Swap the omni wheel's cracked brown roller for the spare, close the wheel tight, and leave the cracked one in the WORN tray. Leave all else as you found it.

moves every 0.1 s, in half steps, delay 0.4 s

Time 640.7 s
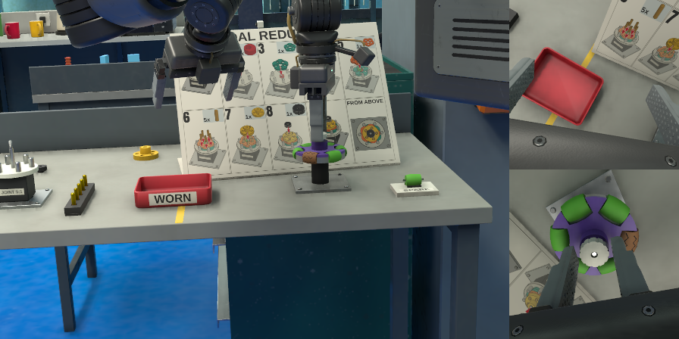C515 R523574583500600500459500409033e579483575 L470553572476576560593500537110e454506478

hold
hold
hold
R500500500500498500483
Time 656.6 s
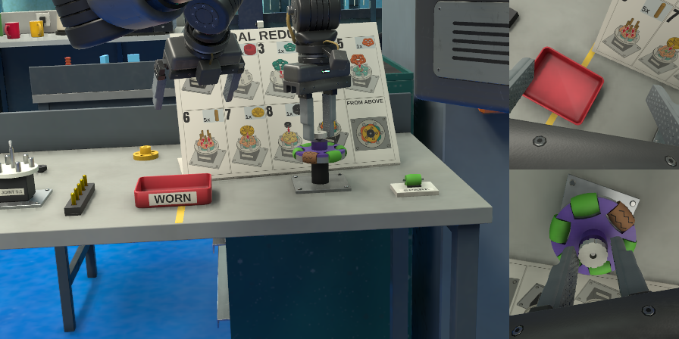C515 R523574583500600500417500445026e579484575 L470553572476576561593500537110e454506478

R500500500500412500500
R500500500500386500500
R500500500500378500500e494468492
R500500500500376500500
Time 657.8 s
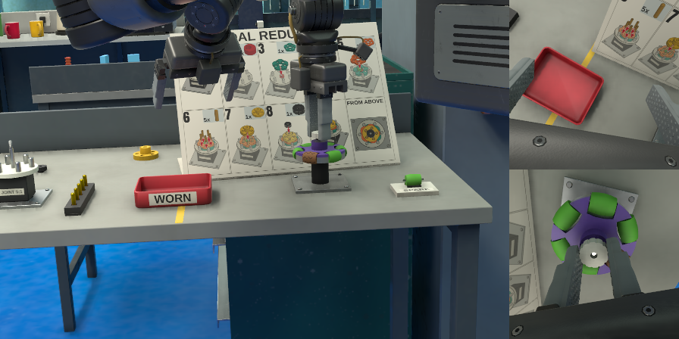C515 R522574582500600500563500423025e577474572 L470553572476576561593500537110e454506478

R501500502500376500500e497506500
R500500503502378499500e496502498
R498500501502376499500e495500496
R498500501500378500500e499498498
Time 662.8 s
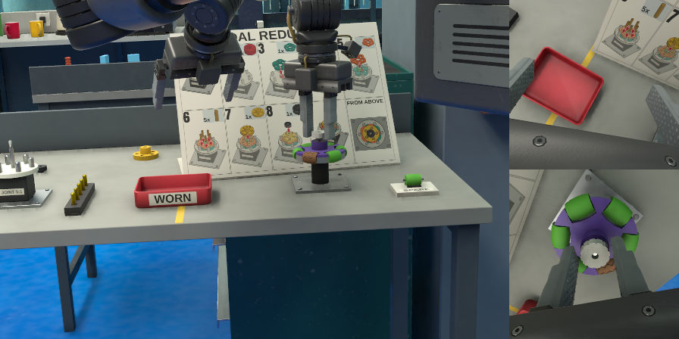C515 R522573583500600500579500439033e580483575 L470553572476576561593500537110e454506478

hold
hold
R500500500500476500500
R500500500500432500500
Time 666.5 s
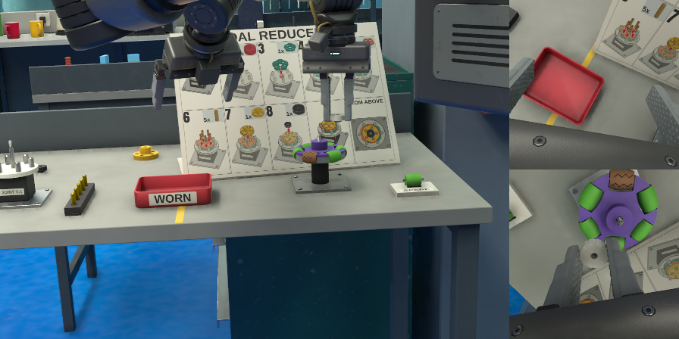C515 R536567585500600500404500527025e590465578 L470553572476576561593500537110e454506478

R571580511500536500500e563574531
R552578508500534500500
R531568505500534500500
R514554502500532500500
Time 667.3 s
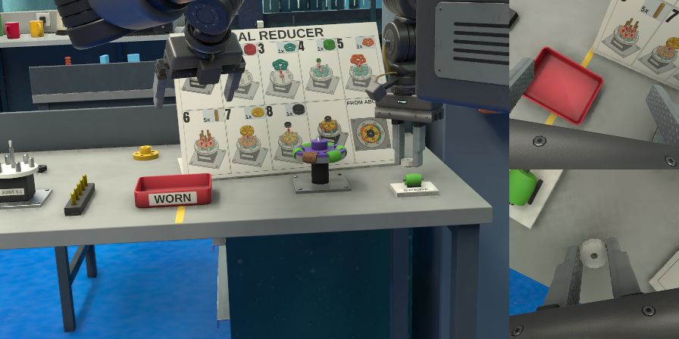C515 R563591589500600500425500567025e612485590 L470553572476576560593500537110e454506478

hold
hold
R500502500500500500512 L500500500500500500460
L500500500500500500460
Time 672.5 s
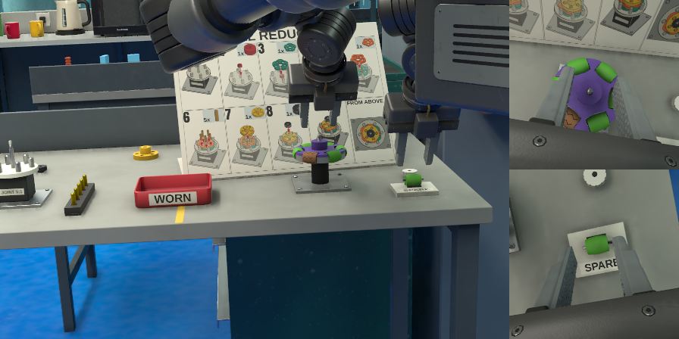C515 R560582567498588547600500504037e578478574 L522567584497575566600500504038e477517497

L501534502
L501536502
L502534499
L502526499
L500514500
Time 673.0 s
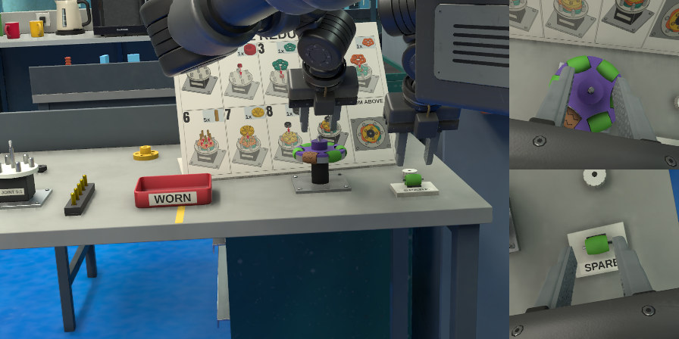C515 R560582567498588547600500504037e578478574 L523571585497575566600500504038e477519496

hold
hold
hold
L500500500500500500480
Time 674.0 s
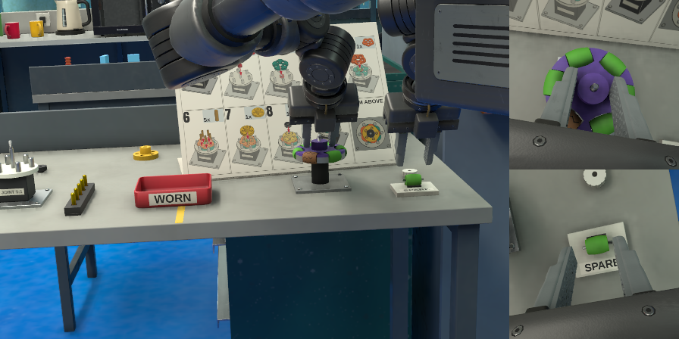C515 R560582567498588547600500504037e578478574 L523576585497575566600500504028e478522495

hold
L500486500
L500470500
L500448500
L495436493
L472444474500496500500
L441462451500492500500
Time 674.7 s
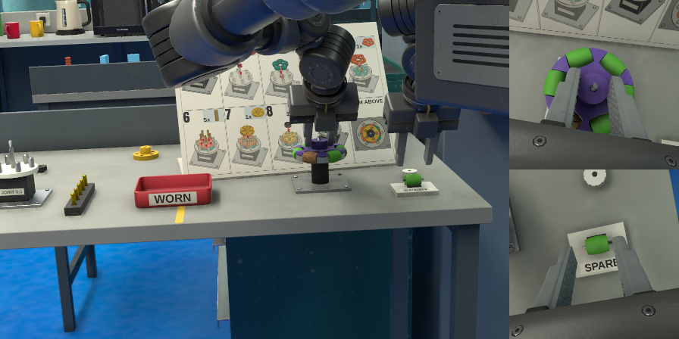C515 R560582568498588547600500504037e578478574 L523574585497575566600500504028e477520496

L420494434500488500500
L413516429500488500500
L413540429500488500500
L421552433500488500500
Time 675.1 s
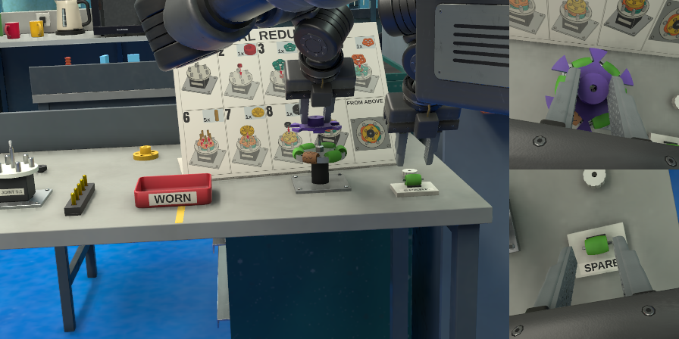C515 R561582568498588547600500504037e579478574 L518564580496575566600500506028e473515494

L429568440500488500500
L440578449500488500500
L454580462500488500500
L469576473500488500500
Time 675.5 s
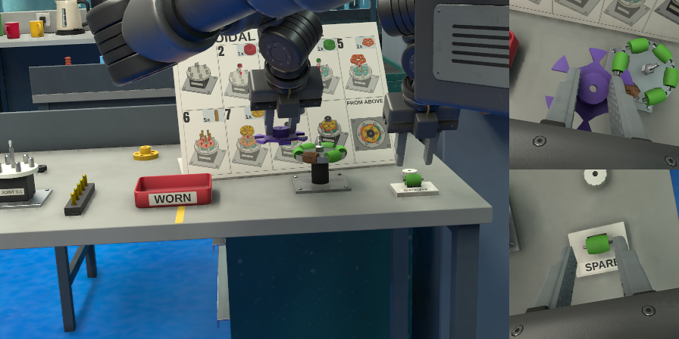C515 R560582567498588547600500504037e578478574 L502569567491575565599500514028e461520481

L482562485501488502500
R503500500 L493546493501490502500
L499530498
L500518500500496500500
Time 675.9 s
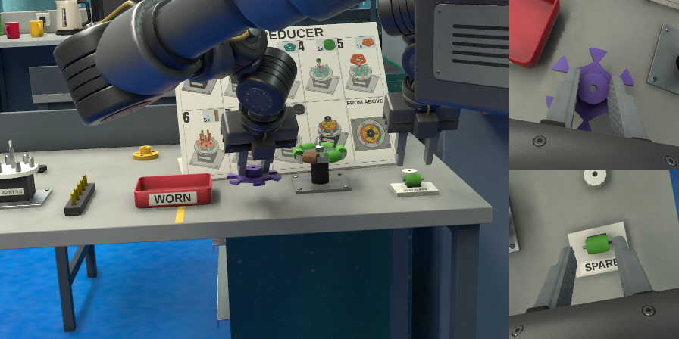C515 R560582567498588547600500504037e579478574 L492584559486575564598500522028e456529469

L500508500
hold
L500502500
hold
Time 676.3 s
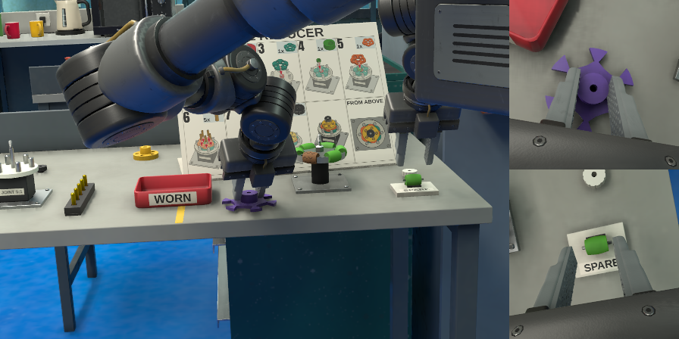C515 R561582567498588547600500504037e579478574 L491591559482575564596500526028e457533467

hold
L500502500500500500510
L500502500500500500508
hold
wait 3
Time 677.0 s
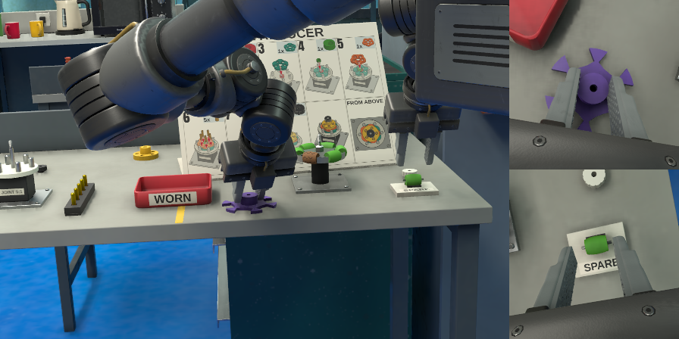C515 R561582567498588547600500504037e579478574 L491591559482575564596500527029e458533467

L500494500
L500484500
L503470500500508500500
L506456501500522500500
L515442507498532501500
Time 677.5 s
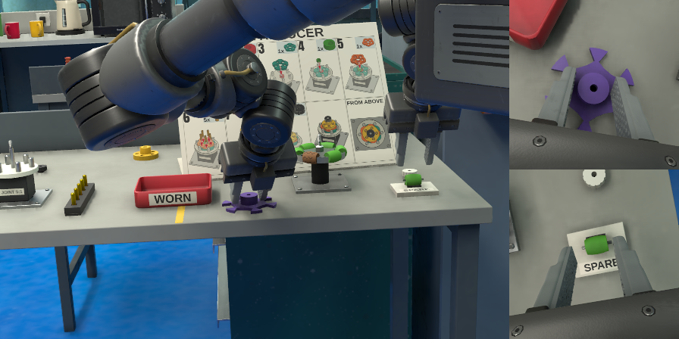C515 R561582567498588547600500504037e579478574 L491592559482575564596500527036e458533467

L525432514498536501500
L543428526497538500500
L557432536499540498500
L571444545499538498500
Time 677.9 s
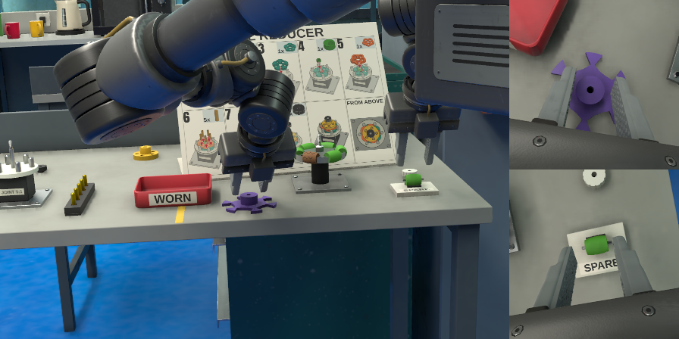C515 R561582568498588547600500504037e579478574 L492586559487575565598500519036e455528467

L576458549498538501500
L577472551498538501500
L572486547500538500500
L563502537499538498500
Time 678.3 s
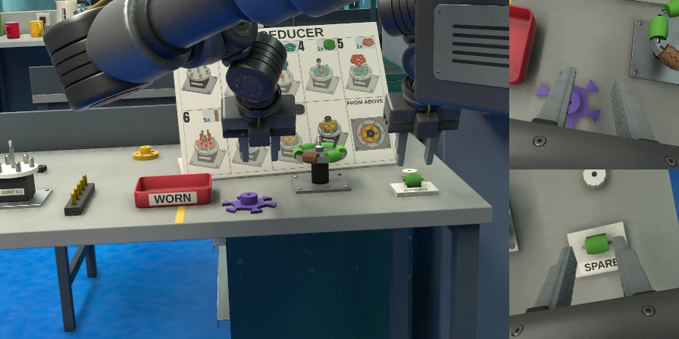C515 R561582567498588547600500504037e579478574 L500573564504576565600500494036e455520474

L544516525500538500500
L526520513500530500500
L511514505500516500500
hold
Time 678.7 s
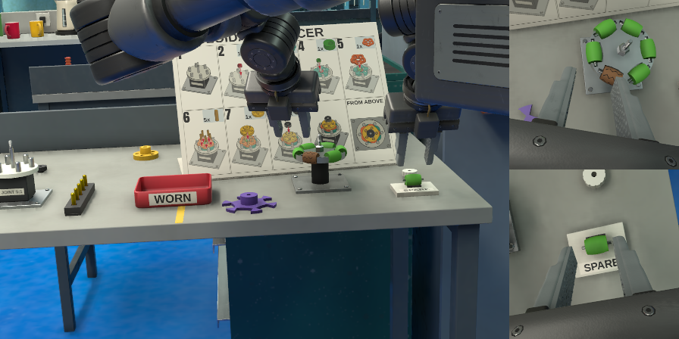C515 R561582568498588547600500504037e579478574 L514568573519576562595501469036e462517483

hold
L502512499500500500495
L500524500
L500534500
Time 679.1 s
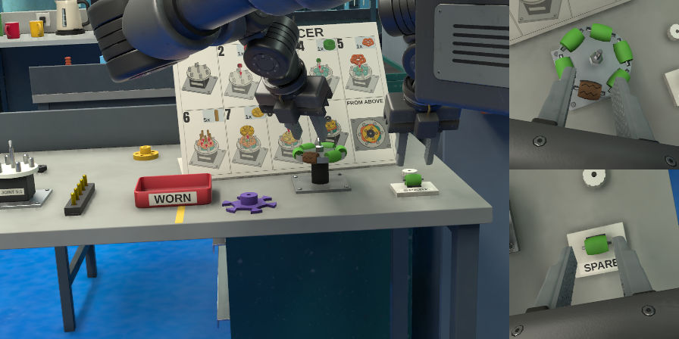C515 R561582567498588547600500504037e579478574 L519571576529577557589500454036e463517485

L500532500
L502522499
hold
hold
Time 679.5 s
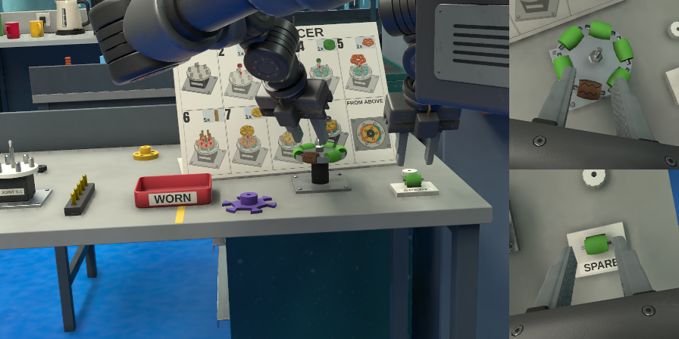C515 R561582567498588547600500504037e579478574 L519574576529577557589500454031e464519485

hold
hold
hold
L500500500500500500488
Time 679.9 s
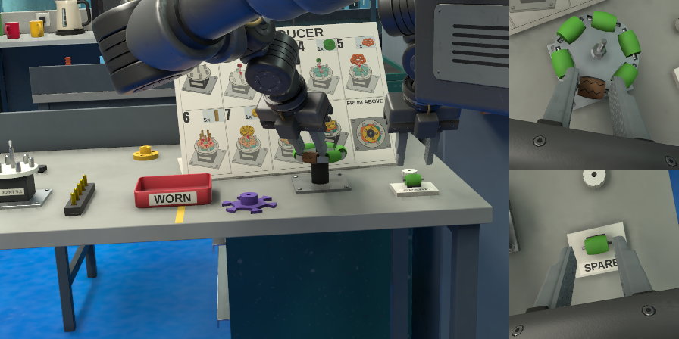C515 R561582567498588547600500504037e579478574 L519577576529577557589500454031e464521484

hold
hold
hold
hold
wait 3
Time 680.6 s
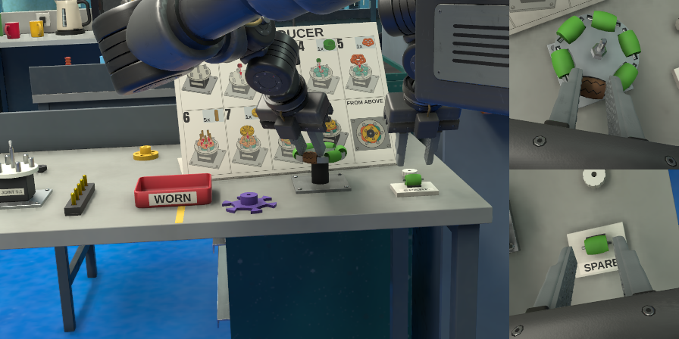C515 R561582567498588547600500504037e579478574 L519577576529577557589500454024e464521484

L500488500
L497476500500498500500
L487458499500486500500
L472452498500472500500
L443454496502464499500
L417462493502460499500
L395474490501460502500
L389484488501460502500
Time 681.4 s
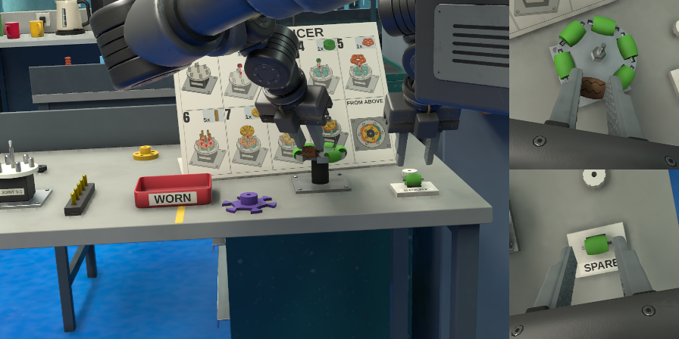C515 R561582568498588547600500504037e579478574 L518572576526576559591500459024e463518484

L386496487501460502500
L386502487502460499500
L386508487502460499500
L388512486501462502500
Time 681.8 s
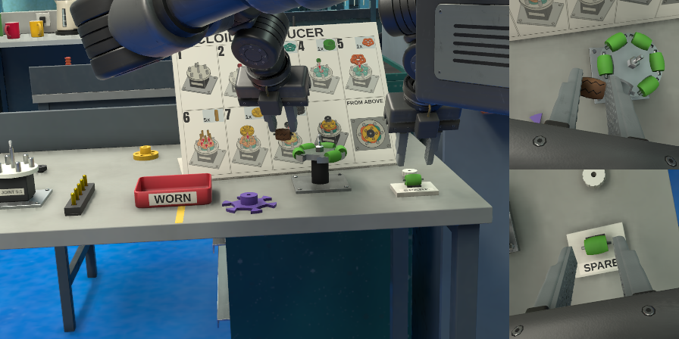C515 R561582567498588547600500504037e579478574 L502566574511576564599500483024e457515479

L398516487501462502500
L406520488501460502500
L424528490503460500500
L445530492501462502500
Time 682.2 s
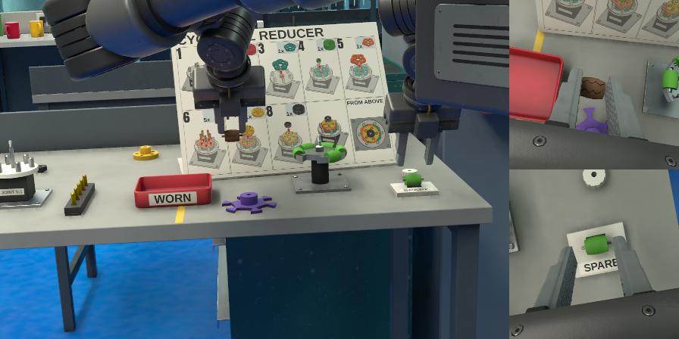C515 R561582567498588547600500504037e579478574 L480566572494575565600500509024e452515472

L471522494500474500500
hold
hold
hold
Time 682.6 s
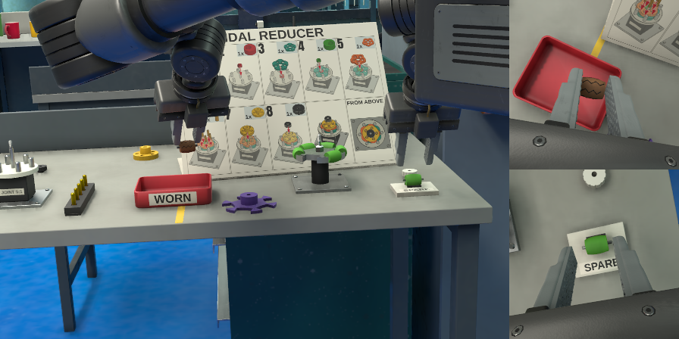C515 R561582567498588547600500504037e579478574 L463571570477575562594500534024e451518470

R502516499 L496514505
R502534499 L492532510
R502544499 L490554514
R500538500 L492562513
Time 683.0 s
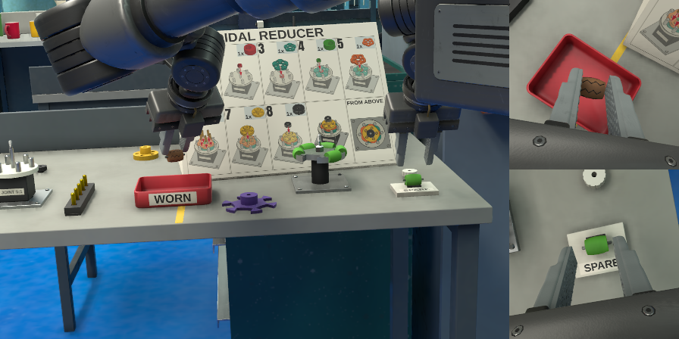C515 R561582567498588547600500504037e579478574 L461572569472575560591500542024e452518470

R500524500 L496558508
L498548501
L499532498
L499522498
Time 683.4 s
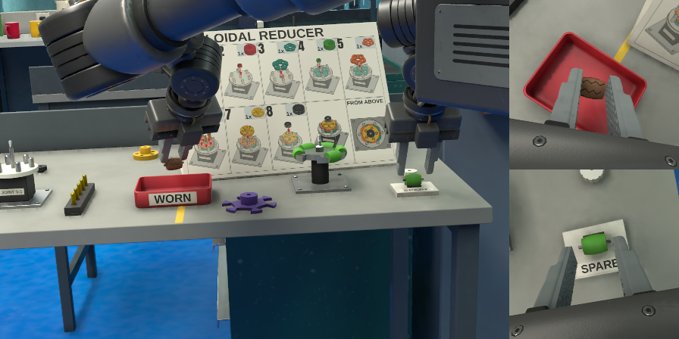C515 R561588567498588547600500504037e578485574 L459579571472575560591500542024e454522471

L500510500
hold
hold
R500500500500500500482 L500502500500500500510
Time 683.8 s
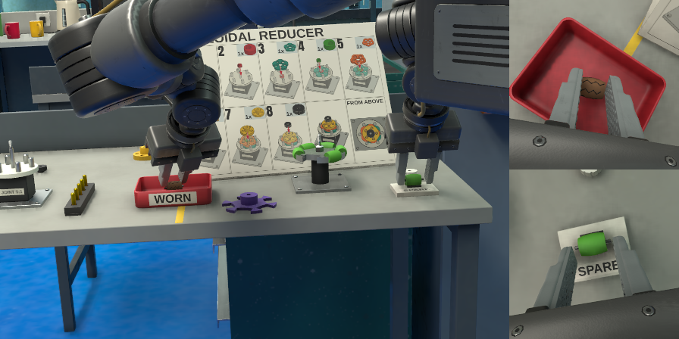C515 R561590567498588547600500504037e578486574 L459588572472575560591500542024e455525470

L500502500500500500509
hold
hold
hold
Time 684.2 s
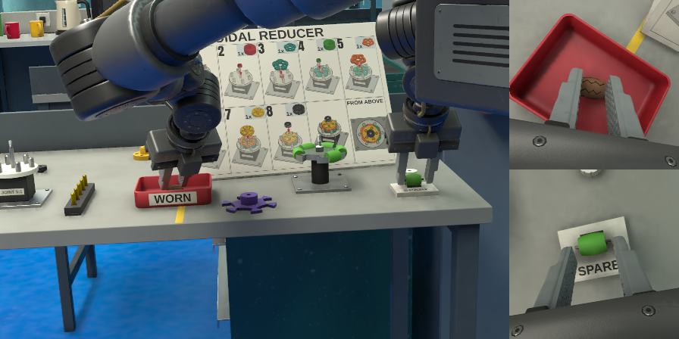C515 R561590567498588547600500504037e578486574 L459588572472575560591500542024e455525470

hold
hold
hold
hold
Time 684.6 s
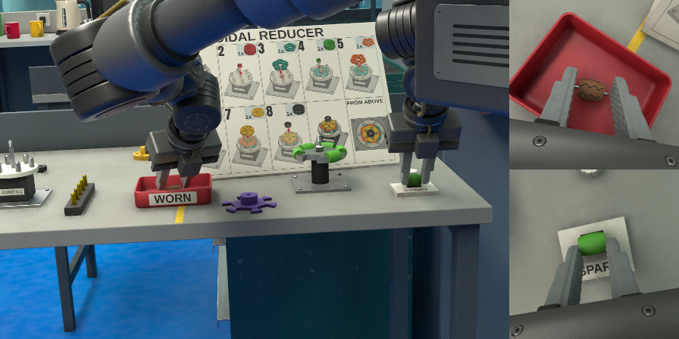C515 R561590567498588547600500504024e578486574 L459589572472575560591500542034e455526470

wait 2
R500480500 L500480500
R498460501498502501500 L502460499e491476504
R484440502490512502500 L511436495500504500500
R468432503479522505500 L528428488500508500500
R439432507472528505500 L558434479499512498500
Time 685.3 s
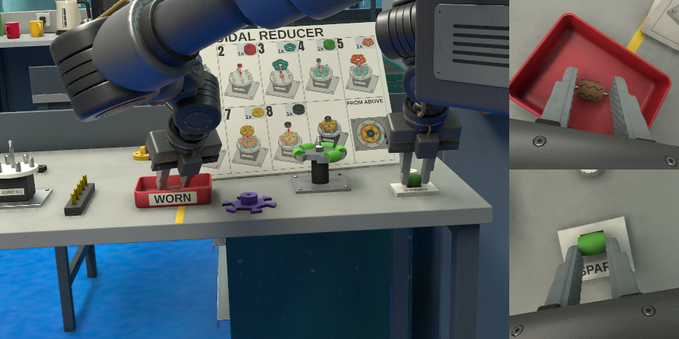C515 R561589567498588547600500504024e578485574 L459588572472575560591500542033e455525470

R416440510470530506500e523450506 L585452467499512498500
R397454514470532506500e501470494 L603480459497512500500
R388468515471530508500 L607506457498512501500
R387482516471530508500 L599530460500514500500
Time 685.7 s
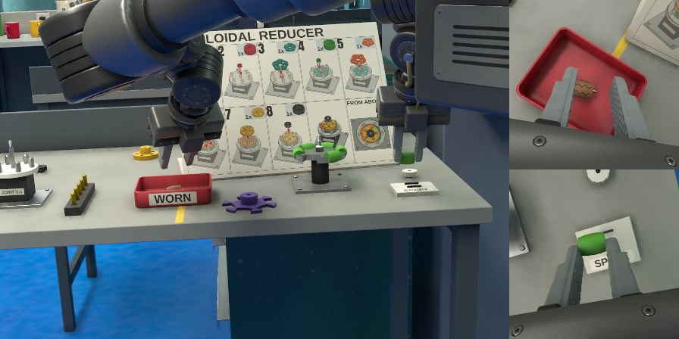C515 R555577568501593537600502493024e584474577 L464576570475575562592500538033e452519470

R391492518471530508500 L585544467499514498500
R401506516471532508500 L559552476
R418516512473530507500 L534550486
R446526506482520505500 L514534492
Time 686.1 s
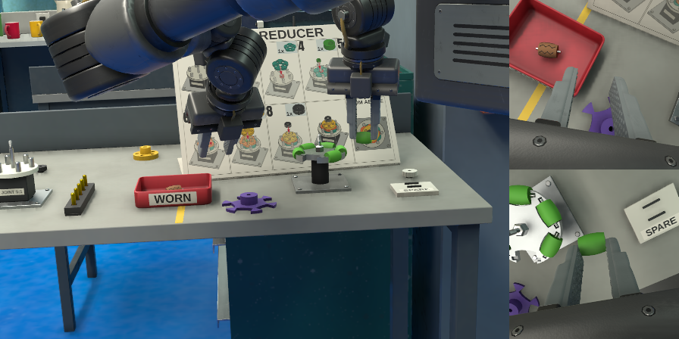C515 R535570571503598518596502472024e582471575 L483575562480575563595500530033e454522471

R472528505
R492522503
hold
hold
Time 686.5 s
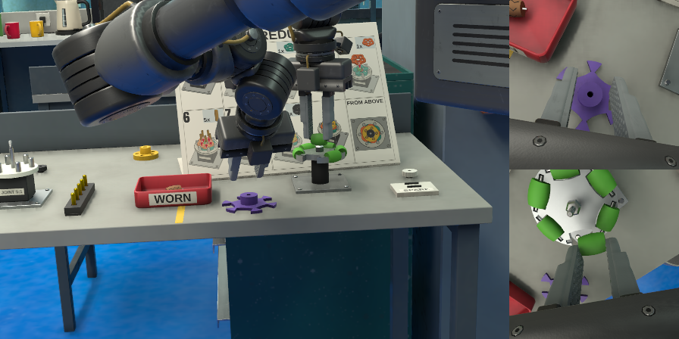C515 R519573573501600500589499455024e575478571 L491583559482575563596500527033e456528470

L500500500
hold
hold
R500502497
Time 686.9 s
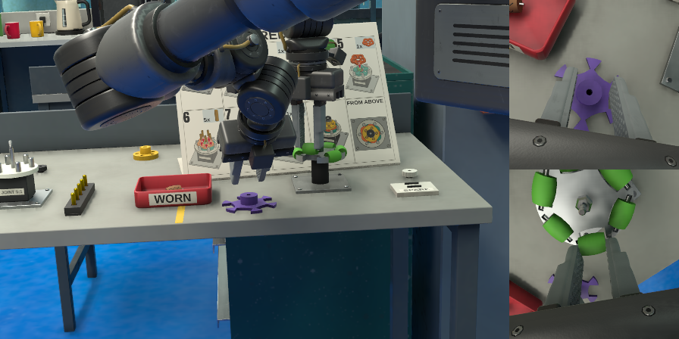C515 R518575573500600500589500454024e574481571 L491584559483575563596500527033e456528470

R500504497
R500508497
R500508500
R500510500
R500508500
R500510500
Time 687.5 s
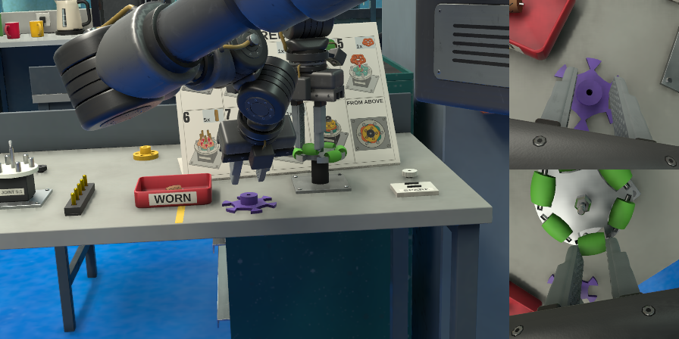C515 R518576573500600500589500454024e574481571 L491584559483575563596500527033e456528470

R500508500
R500510500
R500508500
hold
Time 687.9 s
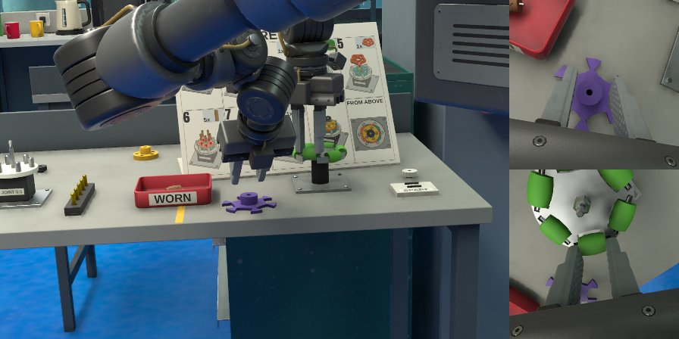C515 R518578573500600500589500454024e574482571 L491584559483575563596500527033e456528470

hold
R500502500500500500510 L500518500500500500505
R500502500500500500506 L500534500
L500544500
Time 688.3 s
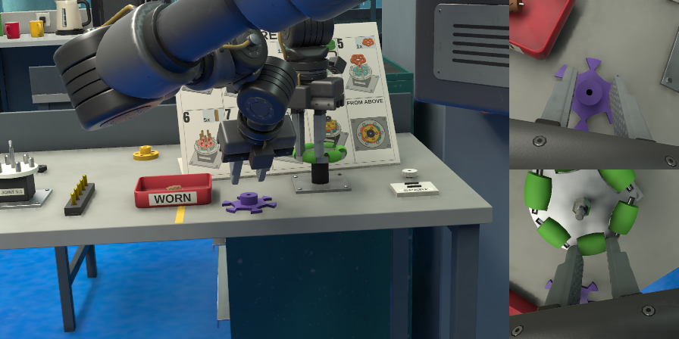C515 R518579573500600500589500454024e574484571 L491584559483575563596500527033e456528470

L500536500
L500524500
hold
hold
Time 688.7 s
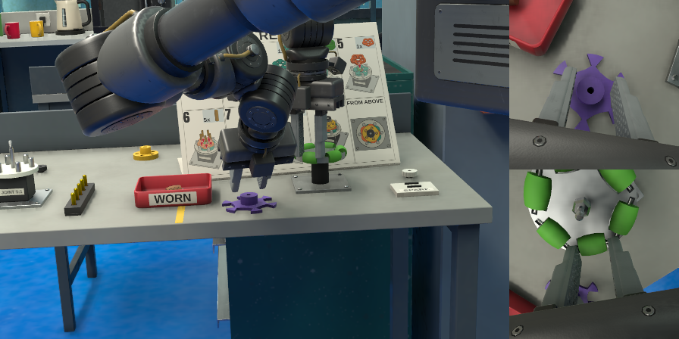C515 R518580573500600500589500454032e573484571 L491588559483575563596500527038e457530468

hold
hold
hold
R500484500 L500500500500500500481
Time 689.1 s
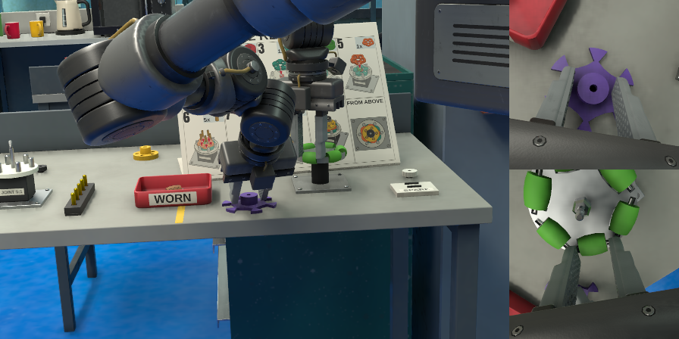C515 R518580573500600500589500454030e573484571 L491592559483575563596500527038e457532468

R503468500500498500500
R508450504500486500500
R522444507500472500500
R549450517500462500500e548442527
R580466527500460500500
R601488536499460498500
R608502539499460498500
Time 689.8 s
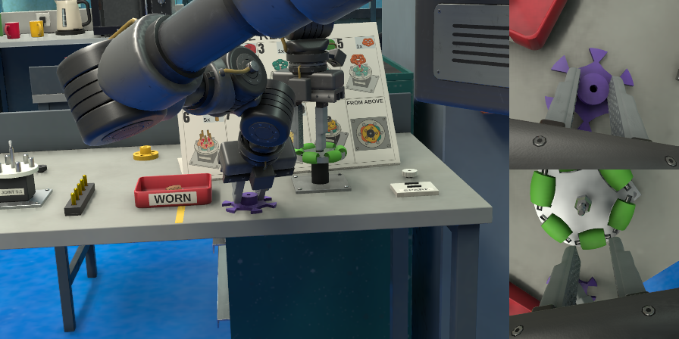C515 R518573573500600500591500459030e576478572 L491592559483575563596500527028e457532468

R605514538499460498500
R603522538500460500500
R600536535500460500500
R593548532500462500500
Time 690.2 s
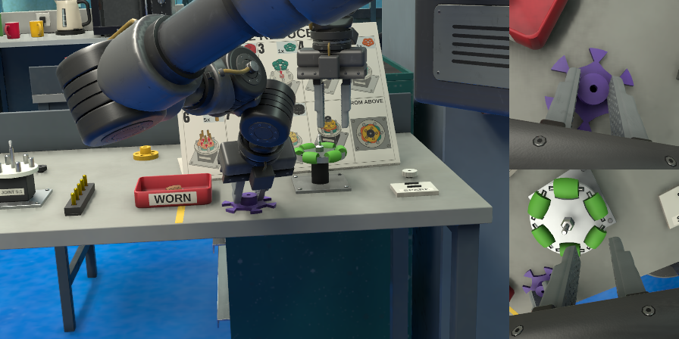C515 R533568579500600500599500484030e591470580 L491592559483575563596500527028e457532468

R577560526500462500500
R558566520500464500500e543548519 L500496500
R535566512500474500500 L502482499500504500500
R516554506500482500500 L503462500500508500500
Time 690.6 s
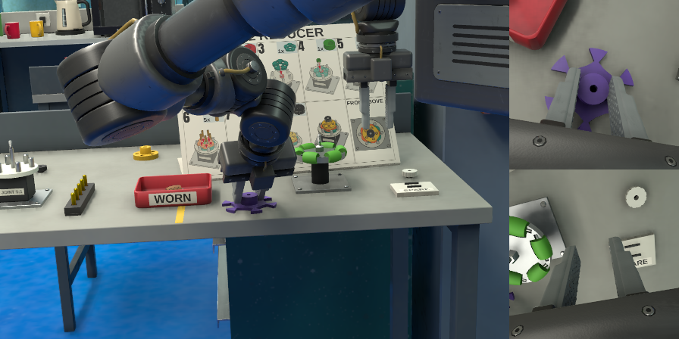C515 R553573586500600500599500510030e607472587 L491592559483575563596500527028e457532468

R504532502500456500500e502530503 L510440508500512500500
R500514500500418500500e494514499 L520428515500512500500
R499502498500392500500e497506500 L538420530500512500500
R502500499500384500500e500500500 L553422544500512500500
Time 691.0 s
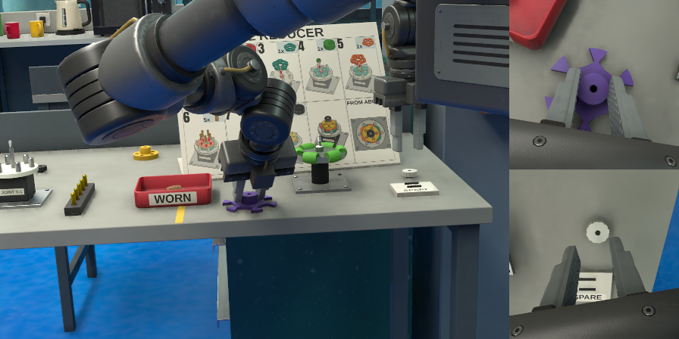C515 R563585589500600500595500531030e613480590 L491590559484575564597500525028e456530468

R500498500500384500500 L567428558500512500500
R501500502500384500500e500502500 L577442564498512501500
R500498500500384500500 L582454567500512500500
R500500500500382500500e507506503 L582468567501512502500
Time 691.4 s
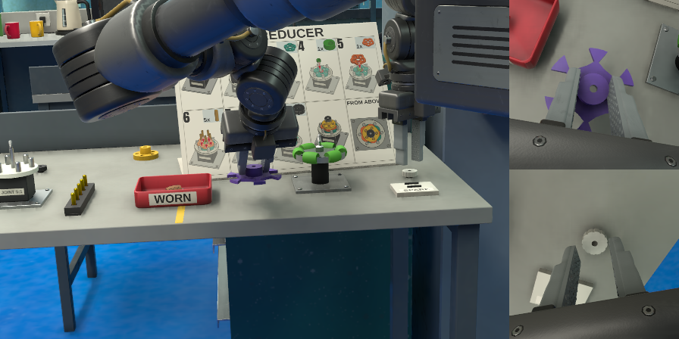C515 R563588589500600500567500574030e613482590 L496576562489575565598500518028e458522476

R502500499500384500500 L576486559500512500500
R499500498500384500500e500504500 L566496552500510500500
R500498500500384500500e500500500 L546510538
R499500498500388500500 L529516524
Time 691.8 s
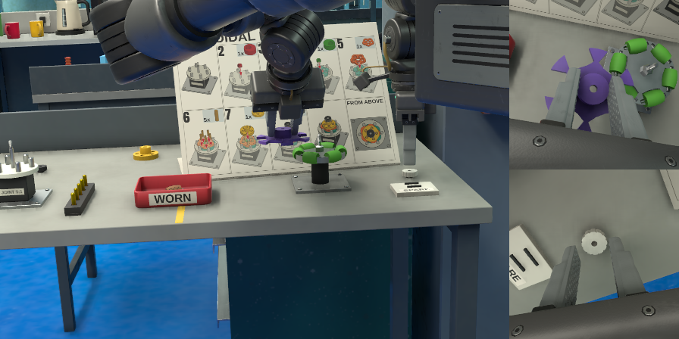C515 R563588589500600500498500600030e613482590 L510566575494575565600500510028e468516490

R500500500500424500500 L512514511
hold
R499498498
L500500497500502500500
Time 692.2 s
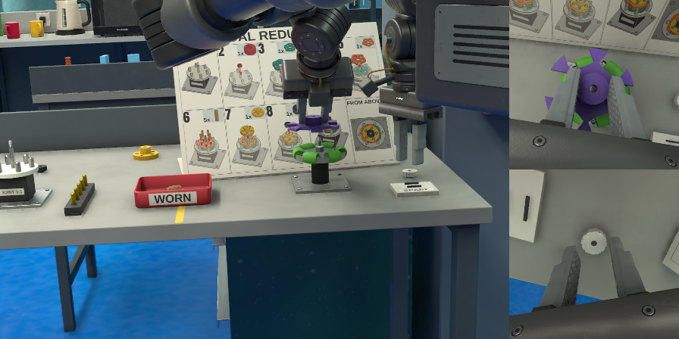C515 R563588589500600500429500571030e613482590 L522566584497576565600500504028e477516497

hold
hold
L500500500
hold
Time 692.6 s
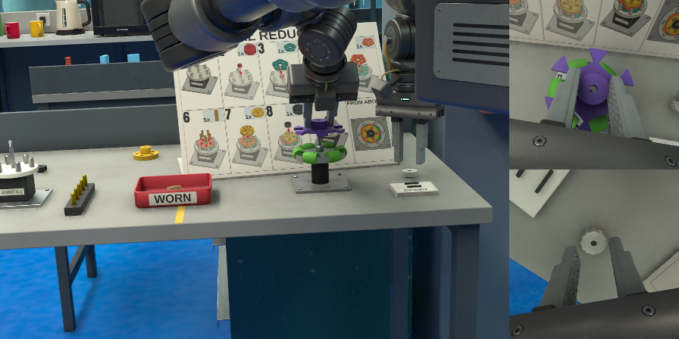C515 R563588589500600500414500552030e612481590 L523567585497575566600500504028e477516497

L500502500
L501504502
L500508500
L500510500
L500510500
L500510500
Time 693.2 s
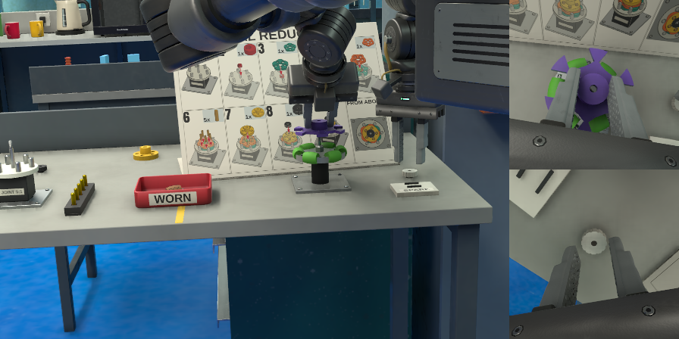C515 R563588589500600500415500552030e612481590 L523568585498575566600500503028e477517497

L500510500
L500510500
L500510500
L500512497
